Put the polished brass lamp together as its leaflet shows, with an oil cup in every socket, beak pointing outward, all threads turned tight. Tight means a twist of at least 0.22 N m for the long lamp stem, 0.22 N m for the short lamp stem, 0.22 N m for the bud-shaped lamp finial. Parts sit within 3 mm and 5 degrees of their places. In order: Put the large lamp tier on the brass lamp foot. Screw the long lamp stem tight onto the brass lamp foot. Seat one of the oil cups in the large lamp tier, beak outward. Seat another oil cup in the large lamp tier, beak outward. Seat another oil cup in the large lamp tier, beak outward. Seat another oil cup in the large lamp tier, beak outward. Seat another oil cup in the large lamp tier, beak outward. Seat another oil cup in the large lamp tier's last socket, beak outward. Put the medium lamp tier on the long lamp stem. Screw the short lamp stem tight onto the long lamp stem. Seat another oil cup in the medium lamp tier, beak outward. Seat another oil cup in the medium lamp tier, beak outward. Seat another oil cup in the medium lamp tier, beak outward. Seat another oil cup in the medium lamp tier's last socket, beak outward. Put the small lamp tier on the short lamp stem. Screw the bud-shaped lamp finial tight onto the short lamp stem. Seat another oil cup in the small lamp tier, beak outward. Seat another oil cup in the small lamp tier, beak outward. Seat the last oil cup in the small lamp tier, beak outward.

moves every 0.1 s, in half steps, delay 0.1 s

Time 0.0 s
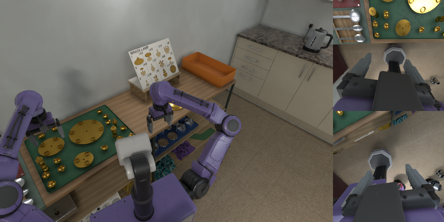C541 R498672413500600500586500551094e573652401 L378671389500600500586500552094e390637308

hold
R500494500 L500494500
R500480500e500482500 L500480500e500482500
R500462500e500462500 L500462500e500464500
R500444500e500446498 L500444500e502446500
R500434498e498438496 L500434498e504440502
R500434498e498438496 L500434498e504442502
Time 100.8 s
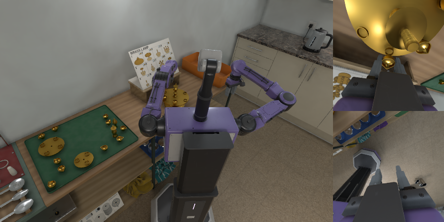C541 R617702525500600500588500547042e669664462 L505728573482598511447500415036e498652488

L500530498
L500524498
L500518498
hold
hold
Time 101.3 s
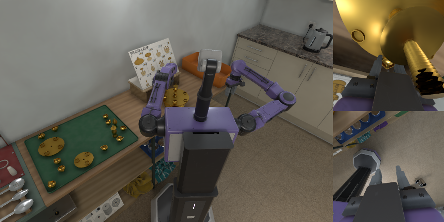C541 R617702525500600499588500547042e669664462 L505733573482598511447500415036e498654488

L500502500500502500500
L500500500
hold
hold
L500498500500500500510
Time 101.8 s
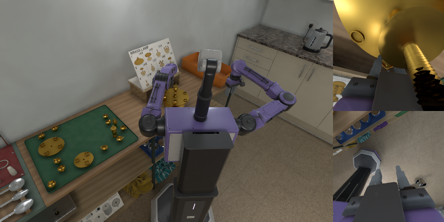C541 R617702525500600499588500547042e669664462 L505734573482598511446500416036e498654489

hold
L500494500
L500492500
L500480500
L498468498
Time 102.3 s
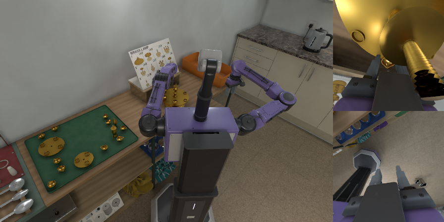C541 R617702525500600499588500547042e669664462 L505732573482598511446500416046e498654488

L487456489500496500500
L470448478500492500505
L441450456500482498500
L411456436500472498505
L386466416498462496500
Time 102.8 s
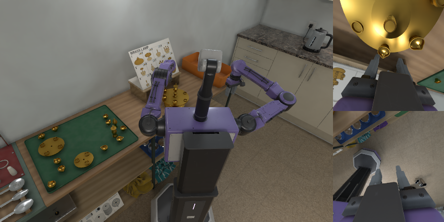C541 R617702525500600499588500547042e669664462 L498723568482598510453500412053e495642484

L373474403498454496500
L370480397498450496500
L368484393498446496500e464430442
L370488391498444496500
L370490391498440496500
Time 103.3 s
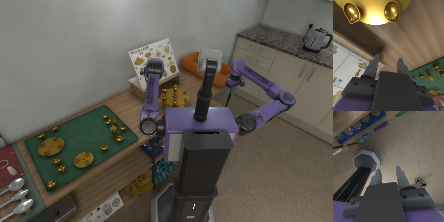C541 R617702525500600499588500547042e669664462 L475719550482598504481501402053e488628474

L370494389498438496500
L372496389498436494500
L374498387498436494500
L376500386500434494500
L376502384500434496500
